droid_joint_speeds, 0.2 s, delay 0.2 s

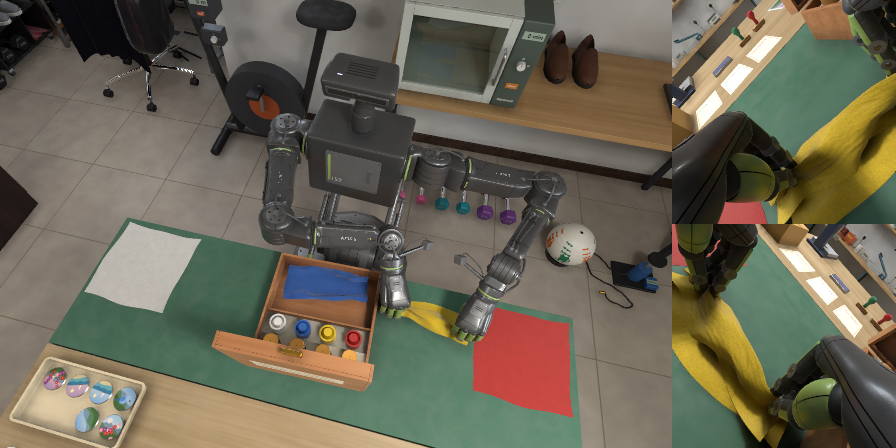R joints 89 -12 -92 92 46 -80 82, 400 229 787, 10 5 -99, 89 45 11, 0, tips 14 38 126, 22 51 126, 3 54 127, -13 48 122, -28 49 109. L joints 103 99 -105 120 82 -46 7, 408 398 783, 11 -4 -99, -95 28 -11, 0, tips 15 -43 125, 21 -56 127, 3 -50 125, -13 -47 122, -28 -49 109. Torso joints 228. Base. Camera 844 170 1864, -52 -15 -84, -29 96 1

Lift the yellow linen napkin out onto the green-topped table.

[0.00, 0.00, 0.00, 0.00, 0.00, 0.00, 0.00, 0.74, -0.010, -0.186, 0.039, 0.004, 0.132, 0.012, 0.003, 0.071, 0.009, 0.000, 0.055, -0.001, 0.008, 0.088, -0.004, 0.00, 0.00, 0.00, 0.00, 0.00, 0.00, 0.00, 0.75, -0.011, 0.177, 0.039, 0.009, -0.108, 0.010, 0.002, -0.086, 0.014, -0.005, -0.075, 0.004, 0.003, -0.081, -0.005, 0.000, 0.000, 0.000, 0.00]
